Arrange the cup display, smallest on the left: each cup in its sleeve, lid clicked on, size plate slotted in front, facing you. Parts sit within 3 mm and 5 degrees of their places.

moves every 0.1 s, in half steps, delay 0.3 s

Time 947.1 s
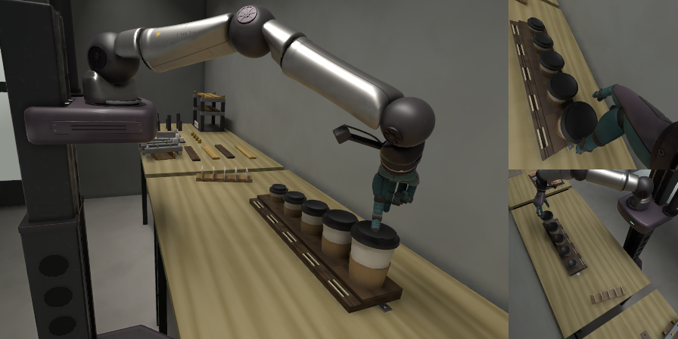C518 R569566395500600500548500588096t515490624i524603625m506604625r490541566l478539559e497481421

hold
R496498501
hold
B504500500
B515500500
B530499500
B541499500
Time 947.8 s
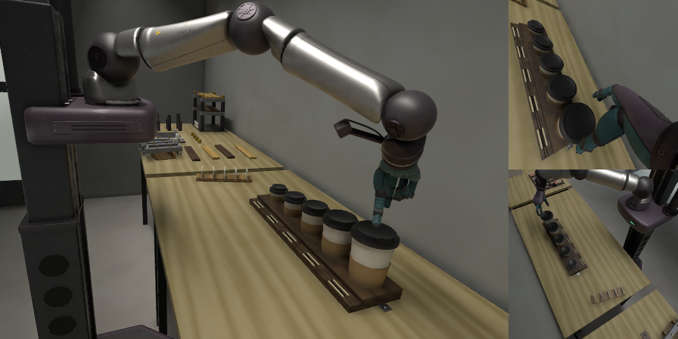C518 R569564395499600500548501588096t515490624i524603625m506604625r490541566l478539559e496480422

B544499500
B538500500
B525500500
hold
hold
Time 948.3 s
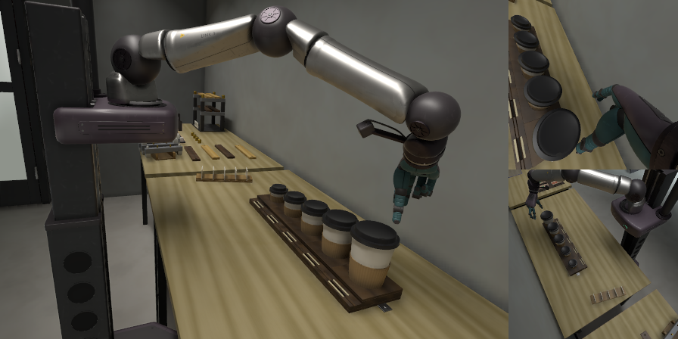C518 R583564401499600500548501588096t515490624i524603625m506604625r490541566l478539559e511480427

hold
hold
hold
hold
hold
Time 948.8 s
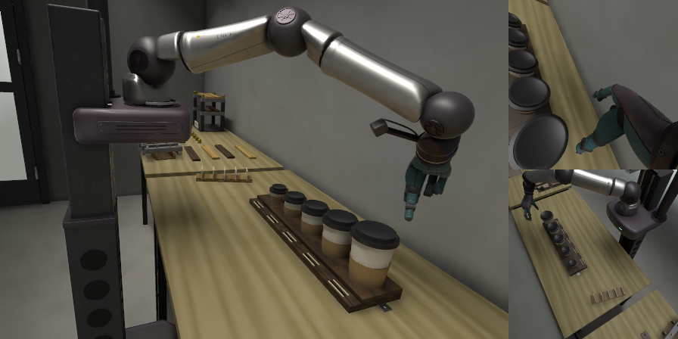C518 R588564402500600500548500588096t515490624i524603625m506604625r490541566l478539559e516479430

hold
R491498509
R483502523t500508501i500495500m500494500
R468504545500498500500t500514501i500489500m500488500
R455508565500494500500t500513500i500489500m500488500
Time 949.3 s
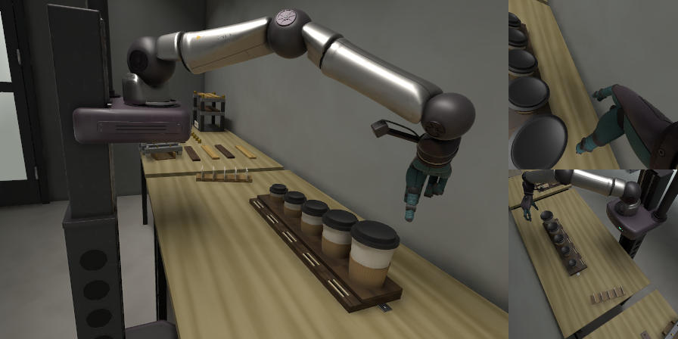C518 R589564403499600500548501588096t515490624i524603625m506604625r490541566l478539559e516480430

R438508586502484502500t500510500i500489500m500488500
R427512602503474504500t500510500i500488500m500488500
R418514614503464506500t500514500i500489500m500488500
R415514618503458508500t500512500i500489500m500488500
R413514620503452508500t500510500i500488500m500488500
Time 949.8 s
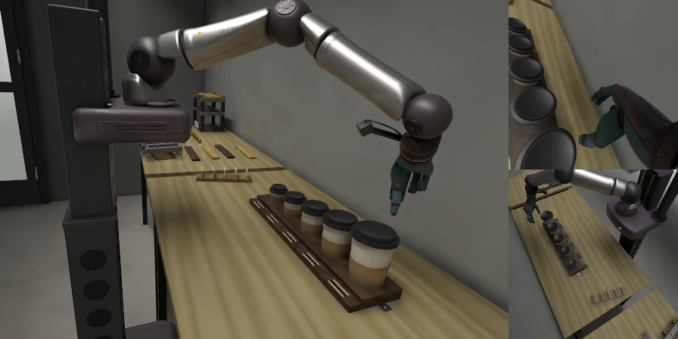C518 R583566412499600500545500589071t515505624i523591626m506591625r490541566l478539559e516473438

R413514618503450510500t500509500i500488500m500488500
R413516618503448510500t500509500i500487500m500488500e490478566
R415516620503446510500t500510500i500494500m500493500e488480567
R413516620503444510500t500504500i500494500m500495500
R413514620503444510500t500505500i500496500m500496500
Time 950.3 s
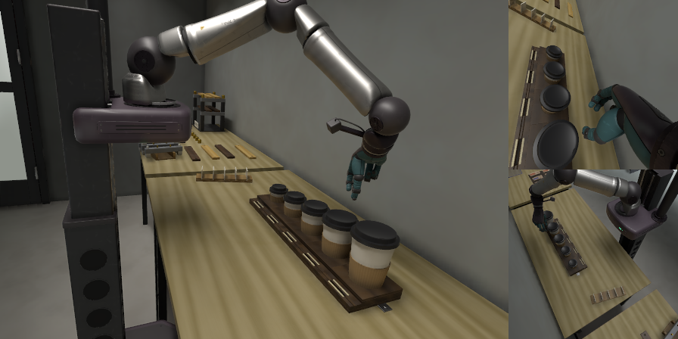C518 R568568433496600501521500598039t515519625i524574626m506574625r490541566l478539559e515464453

R413514618502444512500t500502499i500497499m500498499
R413516618500444512500t501507498i500496499m500496499r500500499l501500499
R413516618500444510500t500502500i500499500m500499500r500500501l501500500
R413516620500444510500
R413516618498444510500r500500501l500500501
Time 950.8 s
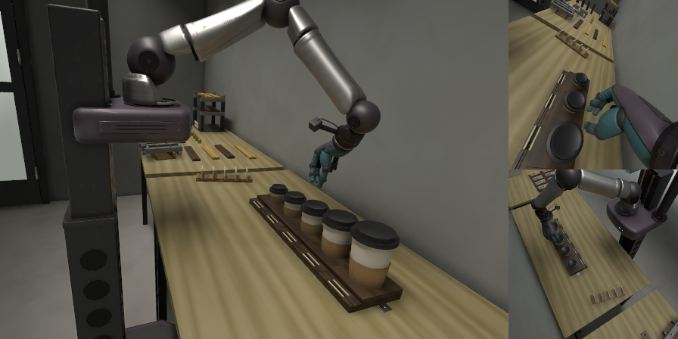C518 R548572461488599500479498598017t515530625i524562626m506562625r490541566l478539559e512460468

R413516618498444510500i500501500
R415516620495444509500
R415516620495446509500
R413516620495446509500e452510584
R413516618495446509500
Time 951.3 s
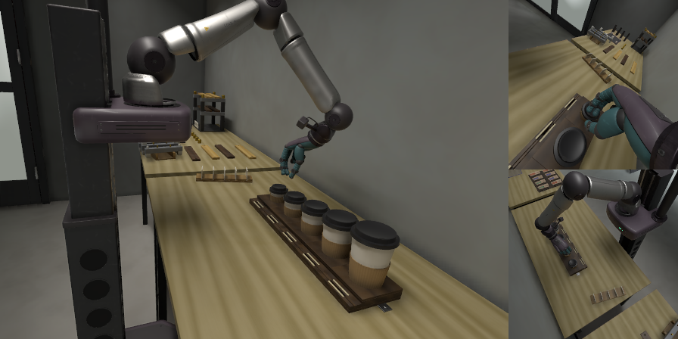C518 R531576485482598492442496582014t515532625i524561626m506561625r490540566l479539560e505460487

R413518618495448507500
R413518618495448507500
R413518620493450505500
R413518620493450505500
R413520618493452505500
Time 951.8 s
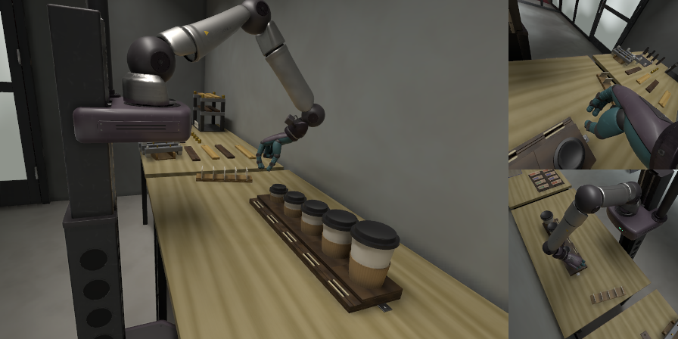C518 R515579507481597483418494557015t515532625i524562625m506561625r490540566l479539560e495462505

R413520618495454505500
R415522618494456503500
R415522618494460503500e440562558
R418526614494464503500e449572550
R423526607496472501500
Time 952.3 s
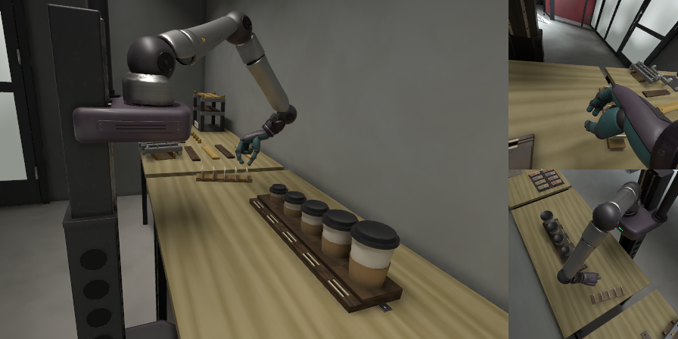C518 R496583534486595471403492522015t515532625i524562625m506561625r490540566l479539560e482470521

R435528589498480500500
R448526569
R466526542
R483522519
R492518503
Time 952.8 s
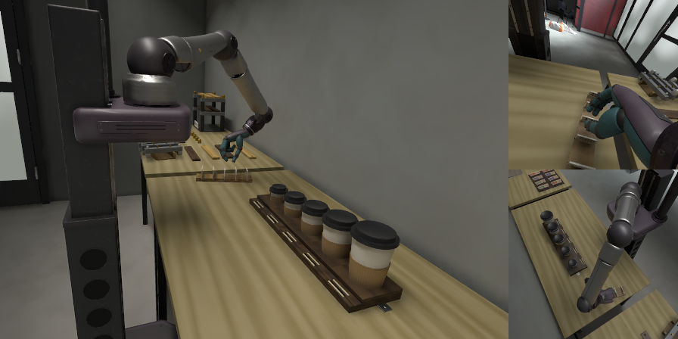C518 R482588556492593464400491499015t515532625i524562625m506561625r490540566l479539560e470483532

hold
hold
hold
R500500498
hold
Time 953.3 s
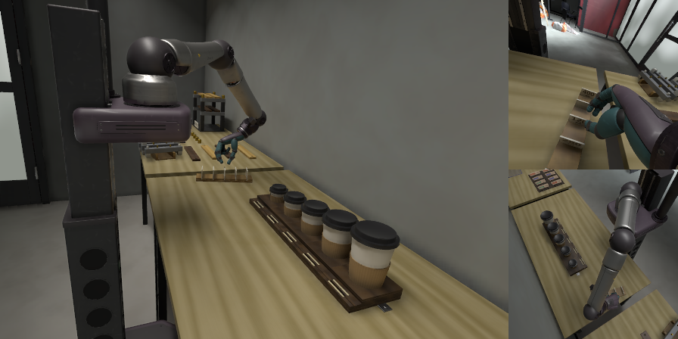C518 R476593563493593464400491496015t515532625i524562625m506561625r490540566l479539560e468490534

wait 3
R499498496
R499498494
hold
R499498494
hold
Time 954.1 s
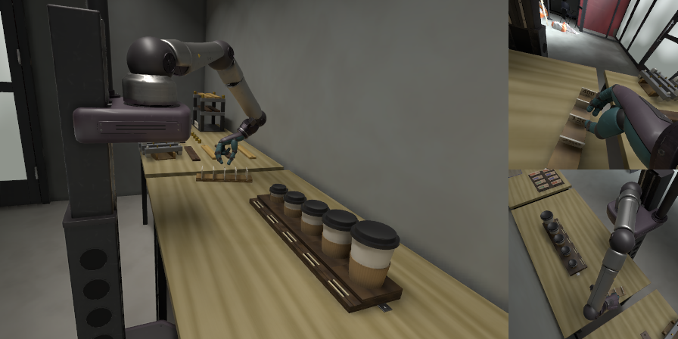C518 R476594563493593464400491496015t515532625i524562625m506561625r490540566l479539560e469490534

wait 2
R499506496t500501500i500499500
R499514494
R497524492
R497528490
R497528492
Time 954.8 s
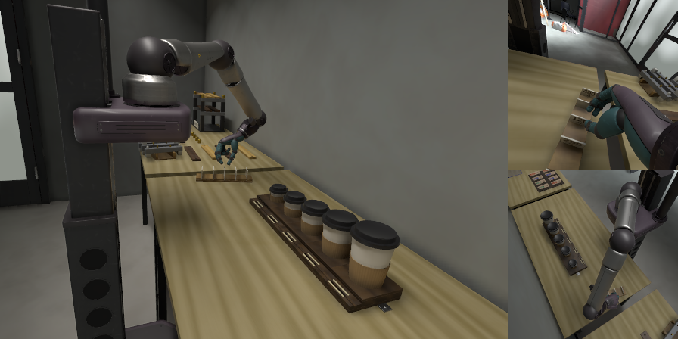C518 R476594563493593464400491496014t515532625i524562625m506561625r490540566l479539560e469490534

R499522492t500506500i500495500m500495500
R499516494
R499510496i500495500m500495500
Rt500505500i500494500m500495500
Rt500505500i500495500m500495500
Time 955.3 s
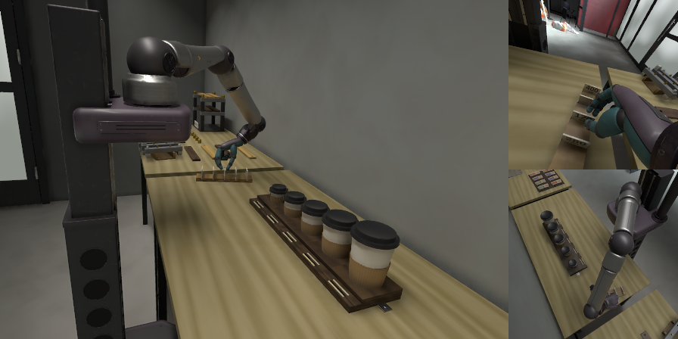C518 R476600561493593464400491496009t515535625i524559626m506559625r490540566l479539560e469494534

R499500496t500503500i500495500m500495500
Rt500508497i499497498m500497498r500500499l500500499
Rt501515494i498494497m499495496r500500497l501500497
R499498496t502521491i498493496m499493495
R497488496t502519492i498492496r500500497
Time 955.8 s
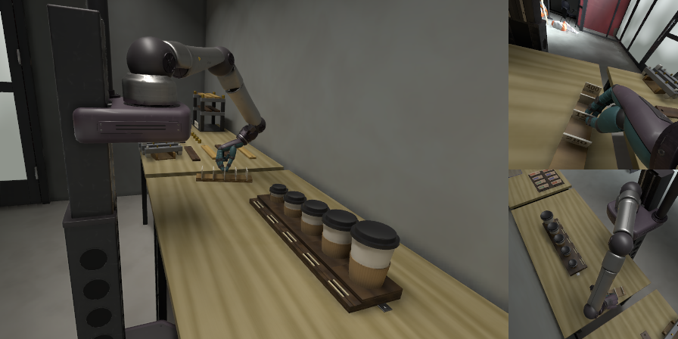C518 R476601561493593464400491496000t515539626i524553626m507554626r490540566l479539560e469495534

R497476496500502500500i498490496m499491496r500500497l501500497
R502460490500512500500
R507448481498528500500t502518493r500500497
R517448463498550500500r500500497l500500498e534420471
R524456448498570502500e550416458
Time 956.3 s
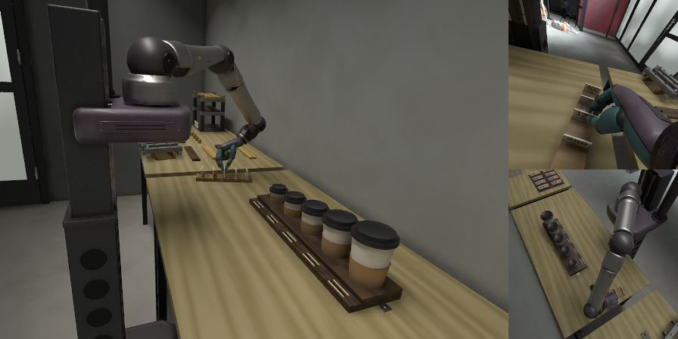C518 R476599561493593464400491496000t515541624i524554625m506554625r490540562l479539556e469493534

R530466433498584502500e563416446
R535476424496590503500r500501498l500501498
R534482418496594503500
R535486414496594503500
R535490410496596503500r500501498l500501499
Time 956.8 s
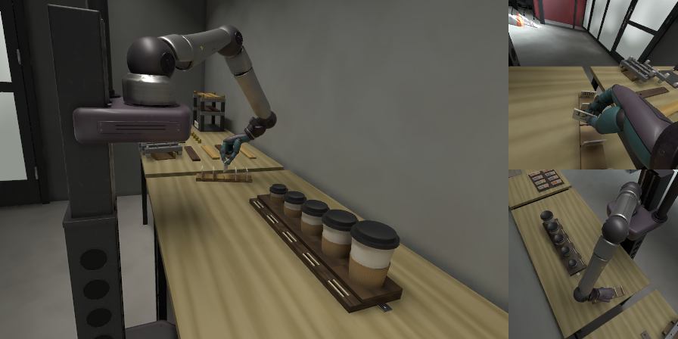C518 R480590553478593469408491537000t515541624i524553625m505554625r490540559l479539553e476478528

R536492407498594502500
R536496405498594502500
R536498403498594502500r499502499l500501500
R535500400499594504500
R537500397501594504500
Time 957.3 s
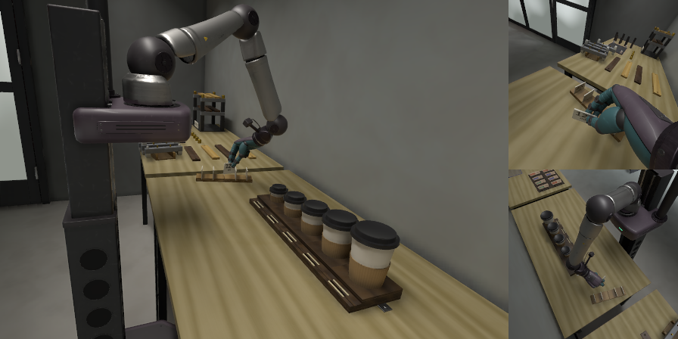C518 R486588536461591488451491587000t515541624i524553625m505554625r490542556l478541551e488465514

R535502398501594504500
R535504398500594502500
R535506398500594502500
R537510395500594502500
R537512395503594504500
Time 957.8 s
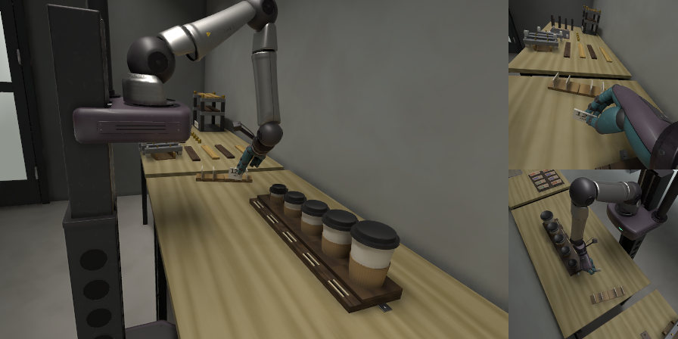C518 R494588517460590516517490598000t515541624i524553625m505554625r490543556l478542551e501460495

R537514397503594504500
R538518403502590502500e541546427
R539522411502584500500e537546438
R540524429502568500500e529546451
R539526450502552500500
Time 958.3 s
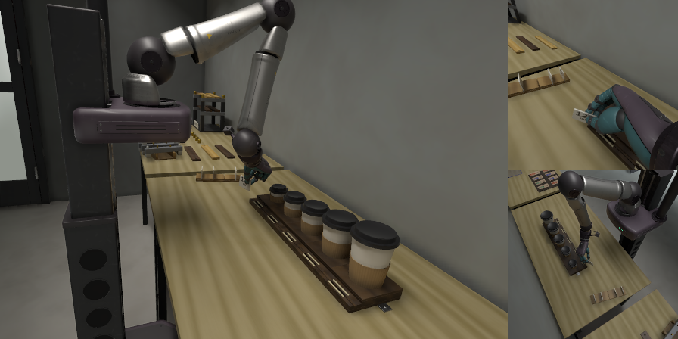C518 R502590497476589539575491566000t515541624i524553625m505554625r490543556l478542551e511464477

R533524475500532500500
R527520492500516500500
R518514501
hold
hold
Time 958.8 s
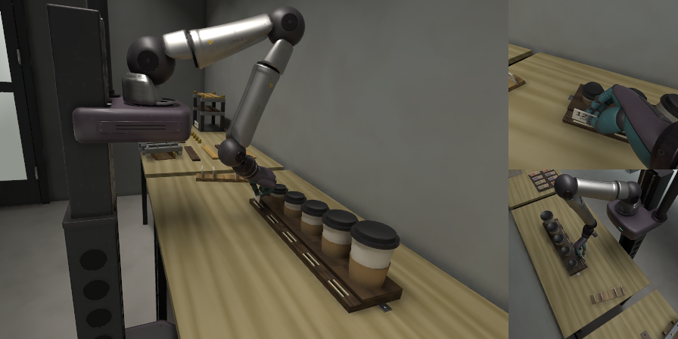C518 R511595486494588546595491531000t515541624i524553625m505554625r490543556l478542551e517472466

R500500500
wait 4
R498500500
hold
hold
hold
R498500498498500500500
R496500499
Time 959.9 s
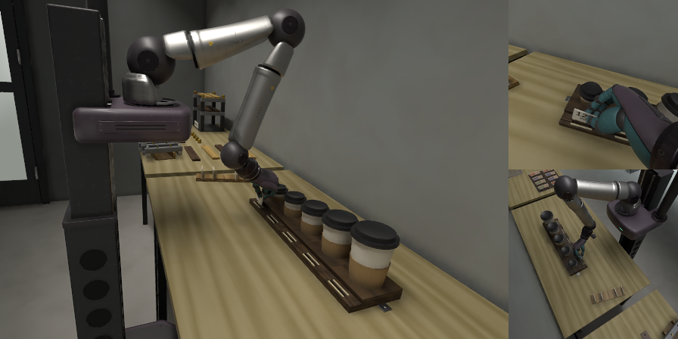C518 R513597487495589546595491529000t515541624i524553625m505554625r490543556l478542551e517474466

R496502499
R496504501
R498508500
R500508498
R499508496
R499504494498500500500i497489496
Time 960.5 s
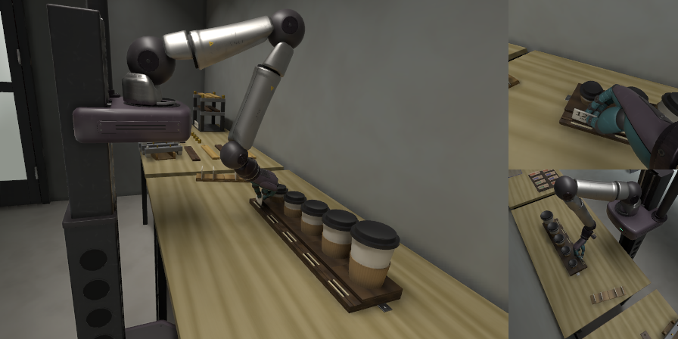C518 R512597487494589545595491529000t515541624i524553625m505554625r490543556l478542551e517474467

R499504496494500499500
R498504500489500496500
R497506505487500494500
R495508507487500494500
R495506505489500496500
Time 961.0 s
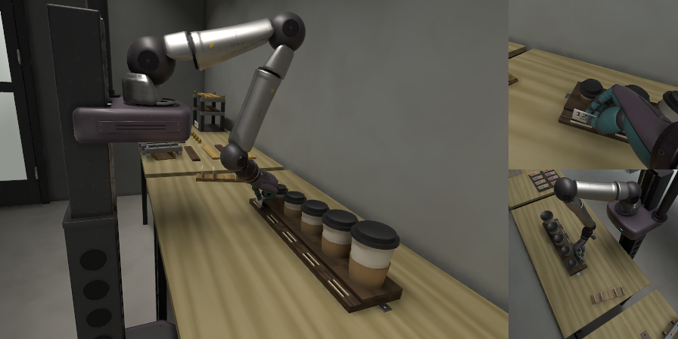C518 R513599486494589544595491530000t515541624i524553626m505554625r490543556l478542551e518475467

R497504505491500495500t502515495i498492497m500493497
Rt501505499i499497499m500498499
Rt500499500i500501500m500501500
R498500498t500497500i500503500m500503500
Rt500495500i500505500m500505500
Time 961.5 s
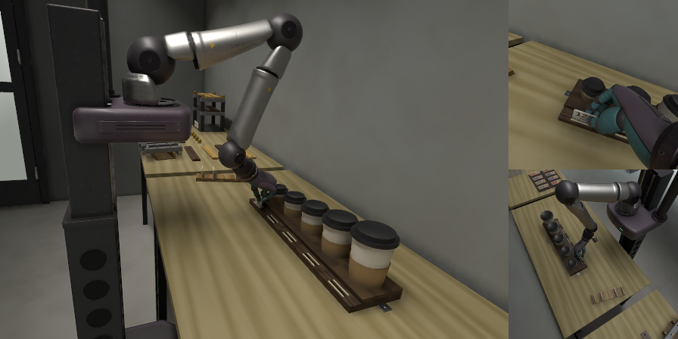C518 R512600487497593537595491530000t515541624i524553626m505554625r490543556l478542551e517476472

Rt500494499i500508499m500507499r500498504l500498504
Ri500505500m500504500r500499503l500499503
Rt500498500r500498507l501498506
Rr500500504l501500503
Rm501499500r500500504l500500503
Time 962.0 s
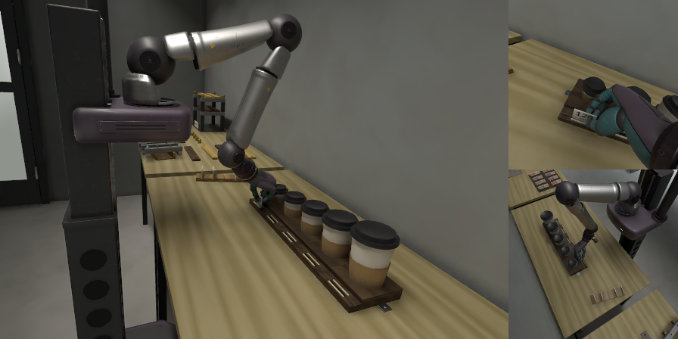C518 R512601487498593536595490530008t515535625i524558625m506559625r490543556l478541552e517476473

Rr500500502l500500502
Rr500500502
hold
Rr500500501l501500501
Rr500499501
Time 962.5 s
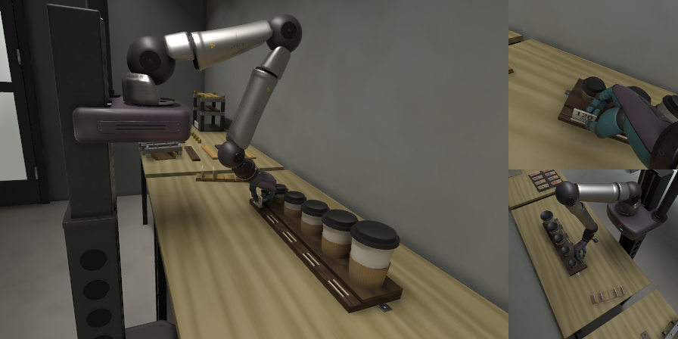C518 R512601487498593536595490530012t515533625i524561626m506560625r490541563l478540557e517476473

hold
Rr500499501
hold
Rl500499501
hold
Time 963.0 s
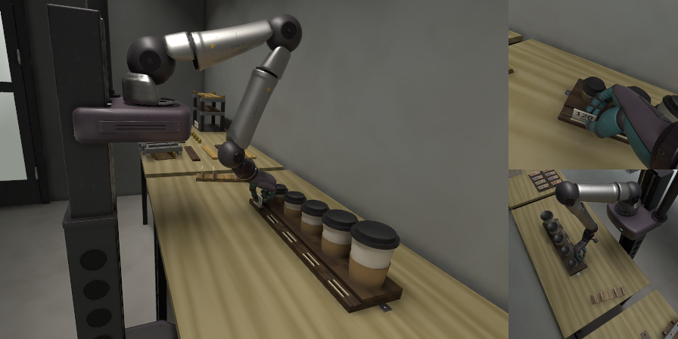C518 R512601487498593536595490530012t515533625i524561626m507560625r490541565l479540559e517476473

hold
hold
hold
hold
R500490498
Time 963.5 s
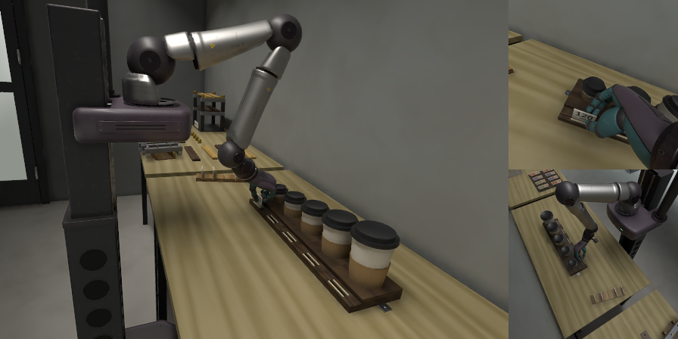C518 R512601487498593536595490530012t515533625i524561626m507560625r490540566l478539560e517476473

R500476498t500499500i500501500m500502500
R498456500
R497438507
R488424530
R480416556
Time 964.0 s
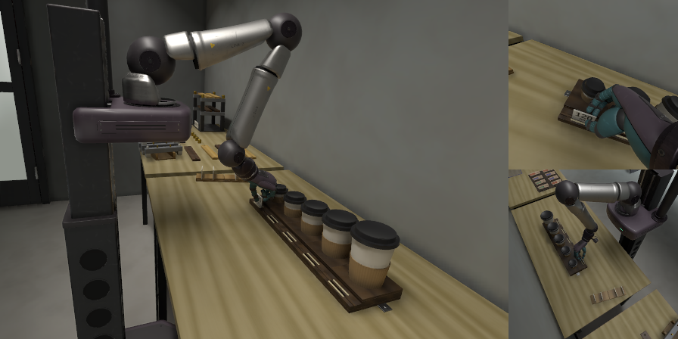C518 R512599487498593536595490530012t515533625i524561626m507560625r490540566l478539560e516474473

R469420586e428402558
R462428607500502502500e418412571
R456440620502504502500e413426580
R452450625502506502500e413438580
R449462627502508500500e413454582
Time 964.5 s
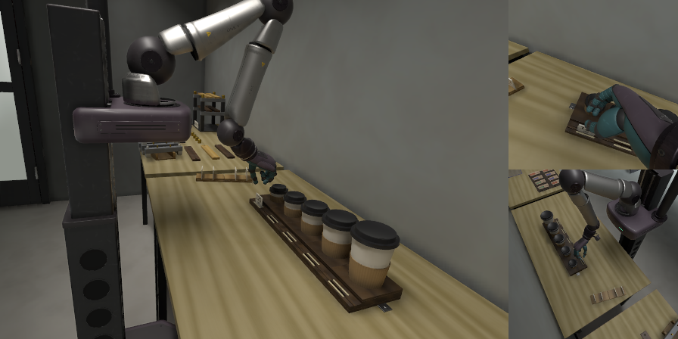C518 R510585495499593536595490530014t515532625i524561626m507562625r490540566l478539560e508457477

R443470628502510502500
R436480627504512501500
R432488626504514501500
R425500621504516501500
R418510614504518501500
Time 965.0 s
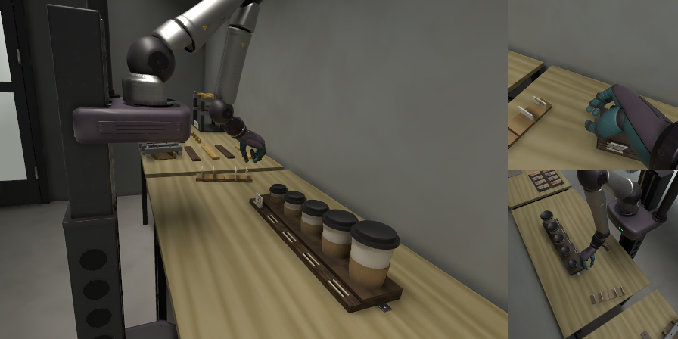C518 R501575520499593537596490526014t515532625i524561626m507562625r490540566l478539560e490445494

R408528599504520501500
R399542582504520501500
R397558552504518501500
R400568523504516501500
R417568499
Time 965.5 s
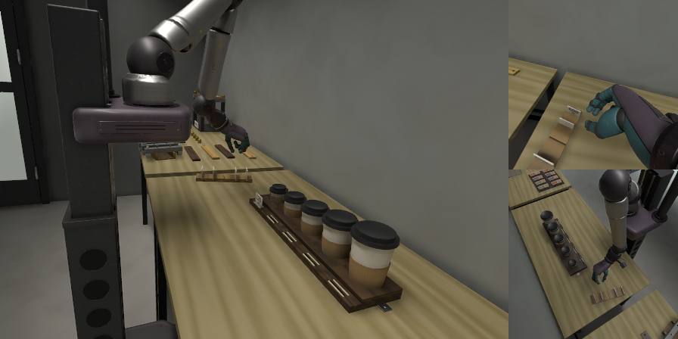C518 R486576546503592539598491515014t515532625i524561626m507562625r490540566l478539560e474446511

R437562485502506500500
R461548486
R480536491
R493522495
R497512496
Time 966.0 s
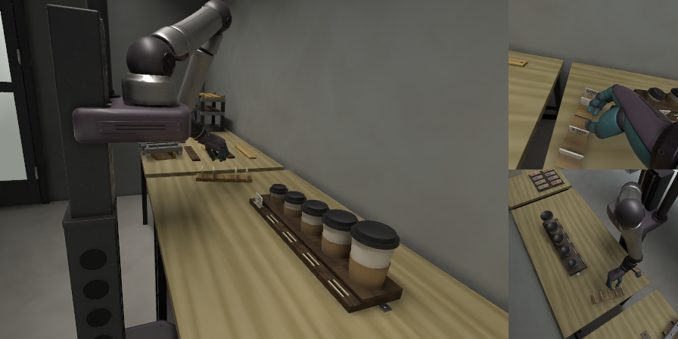C518 R467588552506591541599491505014t515532625i524561626m507562625r490540566l478539560e465463527

R498504498
hold
hold
hold
R500506500i500499500m500499500
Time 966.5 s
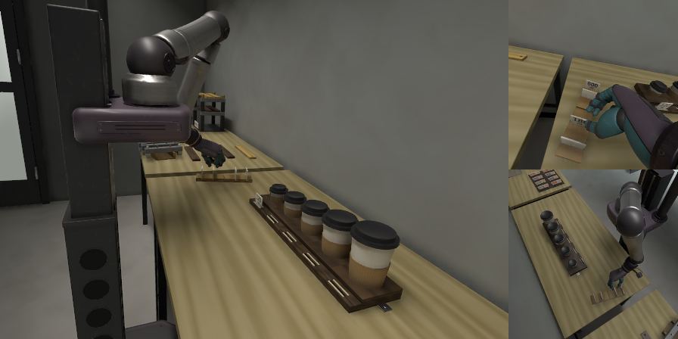C518 R465594551506591541599491504014t515532625i524561626m507562625r490540566l478539560e464468530

R500516500500502502500
R500526502
R500530502
R501528504
R500522502t500506500i500494500m500495500
R500516502
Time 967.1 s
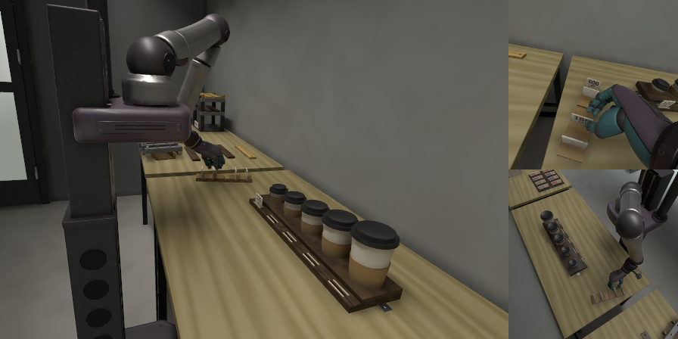C518 R465597552506591541600492504013t515532625i524561626m507561625r490540566l478539560e464471531

R500510500t500506500i500494500m500495500
Rt500506500i500494500m500495500
Rt500506500m500495500
Rt500503499i499497499m500499500
Rt501509496i498495497m499497498r500500499l501501499
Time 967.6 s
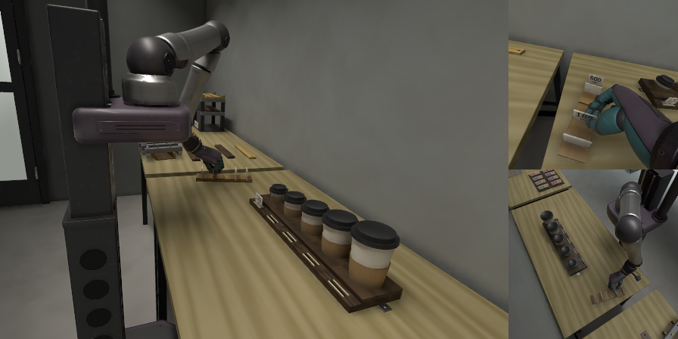C518 R465601552506591541600492504002t515538625i524555626m507556625r490540566l478539560e464475532

Rt502517493i498492496m499494496r500500497l501500497
Rt503522491i498493496m499493496
R497490496i498493496r500500497l501500497
R500480498i498494496r500500497l501501497
R508466501t503521492
